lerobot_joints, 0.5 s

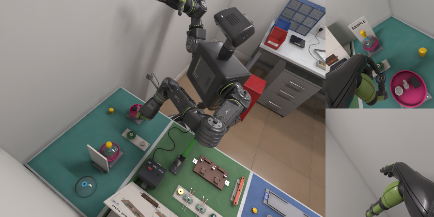R joints 10 135 52 138 -131 58 -2, 340 -97 568, 71 70 5, 62 -65 43, 96, tips 15 -12 123, 21 106 124, 4 106 125, -13 107 122, -28 104 102. L joints 105 29 -104 121 61 -90 130, 457 81 90, 11 -18 -98, -85 -53 0, 13, tips 17 -27 107, 18 -65 108, 6 -45 64, -10 -42 58, -22 -41 52. Torso joints 312. Base. Camera 682 552 856, -36 -50 -79, -91 36 19
{"right_j1.pos": 10.5, "right_j2.pos": 135.4, "right_j3.pos": 51.8, "right_j4.pos": 138.1, "right_j5.pos": -130.8, "right_j6.pos": 57.7, "right_j7.pos": -1.7, "right_grip.pos": 100, "right_thumb_x.pos": 15.0, "right_thumb_y.pos": -12.1, "right_thumb_z.pos": 123.1, "right_index_x.pos": 21.1, "right_index_y.pos": 105.7, "right_index_z.pos": 124.2, "right_middle_x.pos": 4.0, "right_middle_y.pos": 106.3, "right_middle_z.pos": 125.3, "right_ring_x.pos": -12.5, "right_ring_y.pos": 106.7, "right_ring_z.pos": 121.6, "right_little_x.pos": -28.2, "right_little_y.pos": 104.4, "right_little_z.pos": 102.2, "left_j1.pos": 105.0, "left_j2.pos": 29.5, "left_j3.pos": -104.3, "left_j4.pos": 121.5, "left_j5.pos": 61.3, "left_j6.pos": -90.1, "left_j7.pos": 129.8, "left_grip.pos": 14, "left_thumb_x.pos": 17.4, "left_thumb_y.pos": -26.6, "left_thumb_z.pos": 107.0, "left_index_x.pos": 17.8, "left_index_y.pos": -65.3, "left_index_z.pos": 108.3, "left_middle_x.pos": 6.1, "left_middle_y.pos": -44.7, "left_middle_z.pos": 64.5, "left_ring_x.pos": -10.3, "left_ring_y.pos": -41.5, "left_ring_z.pos": 57.8, "left_little_x.pos": -21.6, "left_little_y.pos": -41.3, "left_little_z.pos": 51.9, "t1.pos": 312.3, "forward.pos": 0.0, "left.pos": 0.0, "turn_left.pos": 0.0}

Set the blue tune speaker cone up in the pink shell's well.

{"right_j1.pos": 10.6, "right_j2.pos": 135.4, "right_j3.pos": 51.8, "right_j4.pos": 137.9, "right_j5.pos": -130.6, "right_j6.pos": 57.6, "right_j7.pos": -2.0, "right_grip.pos": 100, "right_thumb_x.pos": 14.9, "right_thumb_y.pos": -12.0, "right_thumb_z.pos": 123.1, "right_index_x.pos": 21.1, "right_index_y.pos": 105.6, "right_index_z.pos": 124.3, "right_middle_x.pos": 3.9, "right_middle_y.pos": 106.3, "right_middle_z.pos": 125.3, "right_ring_x.pos": -12.6, "right_ring_y.pos": 106.7, "right_ring_z.pos": 121.6, "right_little_x.pos": -28.2, "right_little_y.pos": 104.3, "right_little_z.pos": 102.2, "left_j1.pos": 99.9, "left_j2.pos": 25.4, "left_j3.pos": -104.5, "left_j4.pos": 123.7, "left_j5.pos": 54.2, "left_j6.pos": -89.2, "left_j7.pos": 140.4, "left_grip.pos": 0, "left_thumb_x.pos": 17.5, "left_thumb_y.pos": -29.0, "left_thumb_z.pos": 105.4, "left_index_x.pos": 18.5, "left_index_y.pos": -60.6, "left_index_z.pos": 106.5, "left_middle_x.pos": 6.1, "left_middle_y.pos": -44.8, "left_middle_z.pos": 64.5, "left_ring_x.pos": -10.4, "left_ring_y.pos": -41.7, "left_ring_z.pos": 57.7, "left_little_x.pos": -21.2, "left_little_y.pos": -41.0, "left_little_z.pos": 52.1, "t1.pos": 311.7, "forward.pos": 0.1, "left.pos": -0.1, "turn_left.pos": 0.0}
